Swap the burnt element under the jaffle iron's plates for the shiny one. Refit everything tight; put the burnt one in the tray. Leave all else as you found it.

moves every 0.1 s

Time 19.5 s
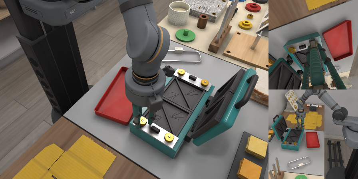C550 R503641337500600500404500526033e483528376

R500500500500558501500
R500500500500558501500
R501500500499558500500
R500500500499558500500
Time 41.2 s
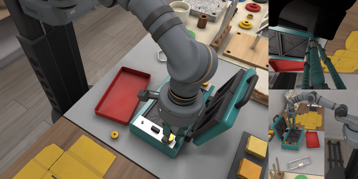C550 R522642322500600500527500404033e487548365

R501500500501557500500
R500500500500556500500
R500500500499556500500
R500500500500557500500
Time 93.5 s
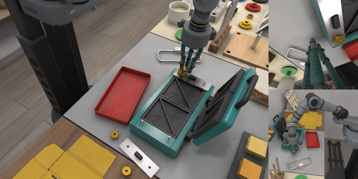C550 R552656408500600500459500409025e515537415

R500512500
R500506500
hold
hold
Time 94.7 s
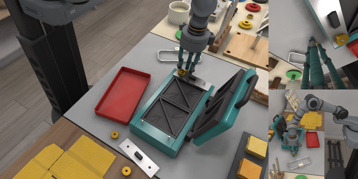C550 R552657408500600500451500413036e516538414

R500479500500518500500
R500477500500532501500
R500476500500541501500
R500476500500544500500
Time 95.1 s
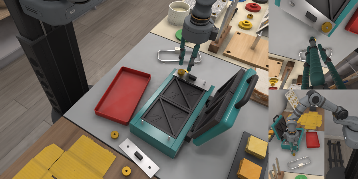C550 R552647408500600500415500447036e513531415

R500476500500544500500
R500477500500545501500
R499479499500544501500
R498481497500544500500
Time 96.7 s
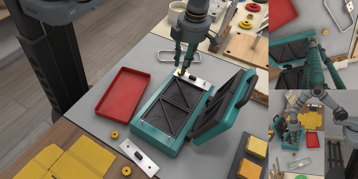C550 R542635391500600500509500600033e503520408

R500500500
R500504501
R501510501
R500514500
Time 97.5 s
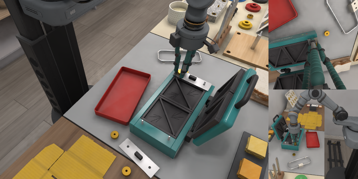C550 R542642391500600500509500600027e506524407

hold
hold
hold
R500500500500500500490
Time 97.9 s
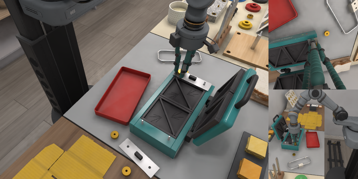C550 R542642391500600500509500600025e506524407

hold
R500500500500487500500
R500500500500464500500
R500499500500448500500
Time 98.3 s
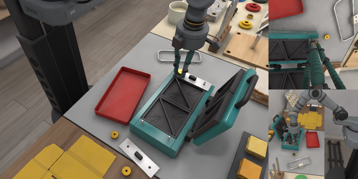C550 R542642391500600500474500597025e506524406

R500499500500443500500
R500499500500442500500
R500499500500442499500
R500499500500443499500
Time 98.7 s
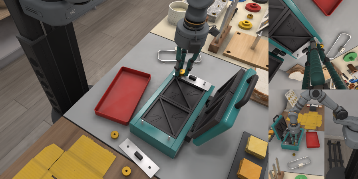C550 R542642391500600500410500543025e505525406

R500499501500443500500
R500499501500443500500
R500499501500442500500
R499499501500442500500
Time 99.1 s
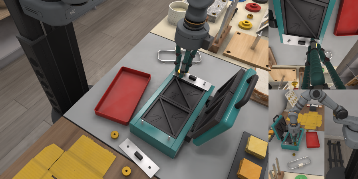C550 R542642391500600500409500459025e504525405

R499499501500443500500
R499499501500443500500
R499499501500442500500
R499499501500442500500
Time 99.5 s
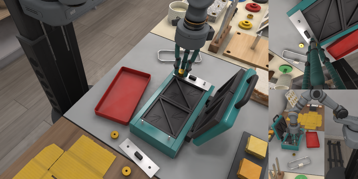C550 R543642391500600500472500404025e503526405

R499499501500442500500
R499499501500443500500
R499499501500443500500
R499499500500442500500
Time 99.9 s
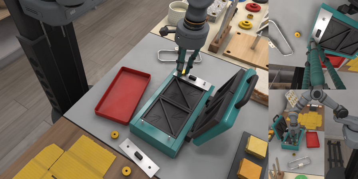C550 R543642391500600500554500416025e502526404

R499499500500442500500
R499499500500442500500
R499499500500443500500
R499499500500443500500
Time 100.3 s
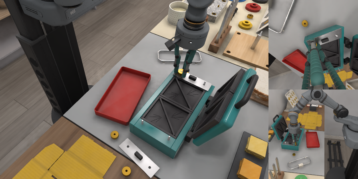C550 R543642391500600500599500487025e502527404

R499499500500442500500
R499499500500442500500
R499499500500442500500
R499499500500456500500e496503498
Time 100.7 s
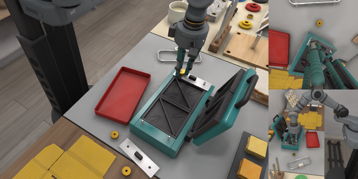C550 R542642391500600500575500566025e501527403

R499500500500479500500
R499500500500494500500
hold
hold
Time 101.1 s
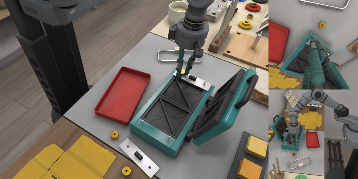C550 R542642391500600500568500573025e500528403

R500500500500500500510
R500500500500500500508
hold
hold
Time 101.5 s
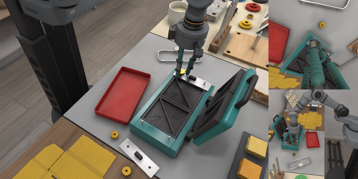C550 R542642391500600500568500574033e500528403

R500499500500513500500
R500499500500536500500
R500500500500552500500
R500501500500557500500
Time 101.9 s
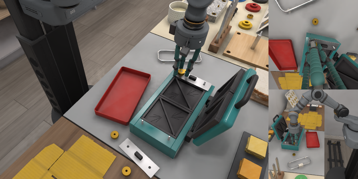C550 R542641391500600500597500526033e501528403

R500500500500557500500
R500500500500558500500
R500500500500558500500
R500500500500558500500
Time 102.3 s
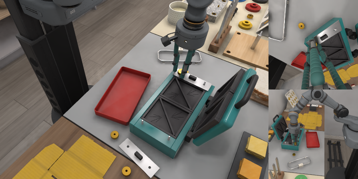C550 R542641391500600500582500443033e501527404

R500500500500557500500
R500500500500557500500
R500500500501557500500
R500500500501557500500
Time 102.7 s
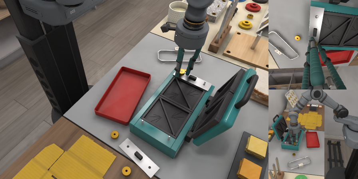C550 R542641391500600500510500401033e502526404

R500500500500557500500
R500500500500557500500
R500500500500557500500
R500500500500558501500
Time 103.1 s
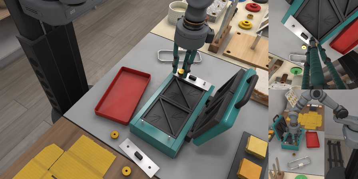C550 R542642391500600500431500427033e503525404

R500500500500557501500e499501500
R500500500500557500500
R499499499500557500500
R500499500500558500500
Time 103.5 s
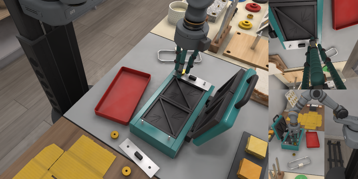C550 R542641391500600501400500505033e504525404

R501500501500558500500
R501500500499557500500
R500500499499544500486
R500500500500521500500
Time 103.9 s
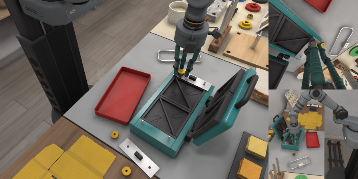C550 R542641391500600500428500569029e505524405

hold
R500500500500500500500
hold
hold
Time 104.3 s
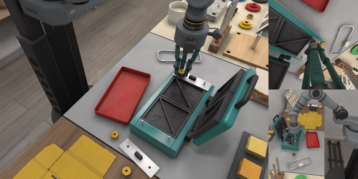C550 R542641391500600500429500570026e505524405

R500500500500500500490
hold
R500500500500487500500
R500500500500464500500
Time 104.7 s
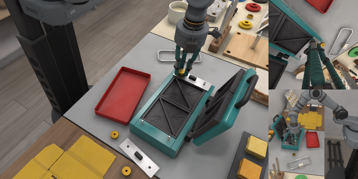C550 R542641391500600500419500559025e505524405

R500500500500448500500
R500500500500444500500
R500500501500443500500
R500500501500443500500
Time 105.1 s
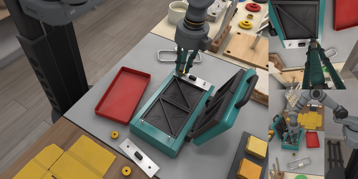C550 R542641391500600500402500479025e504525405

R500500501500442500500
R499500501500443500500
R499500501500443499500
R499500501500443499500
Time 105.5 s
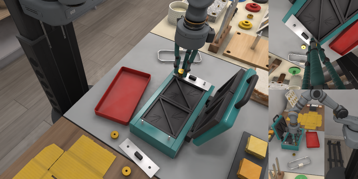C550 R543641391500600500452500412025e503526404

R499500501500442500500
R499500501500442500500
R499500501500443500500
R499500501500443500500
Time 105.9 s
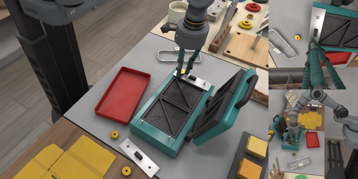C550 R543641391500600500536500407025e502526404

R499500501500443500500
R499500501500443500500
R499500500500443500500
R499500500500442500500
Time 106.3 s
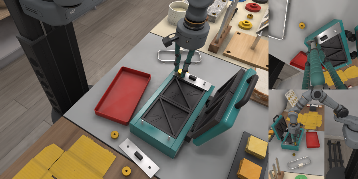C550 R543641391500600500594500466025e502527403

R499500500500442500500
R499500500500443500500
R499500500500443500500
R499500500500443499500
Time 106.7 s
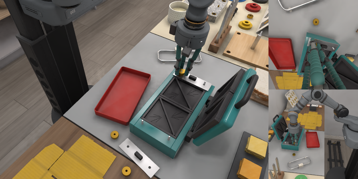C550 R543641391500600500587500550025e501528403

R499500500500455499500
R499500500500478500500
hold
hold
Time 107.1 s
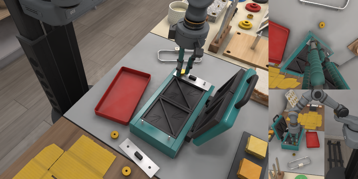C550 R542641391500600500568500573025e501528403

R499500500500500500510
R499500500500500500508
hold
hold
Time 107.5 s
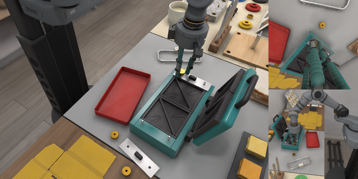C550 R542641391500600500568500573033e500528403

R501500500500504500500
R501500500500524500500
R501500500500546500500
R500500500500556500500e500500500
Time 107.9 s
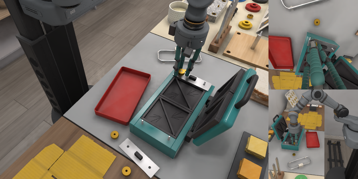C550 R542641391500600500593500536033e501527403

R500500500500557500500
R500500500500557500500
R500500500500557500500
R500500500500557500500
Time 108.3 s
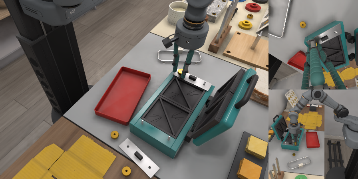C550 R542641391500600500588500453033e501527403

R500500500500557500500
R500500500500558501500
R500500500500558501500
R500500500500557500500
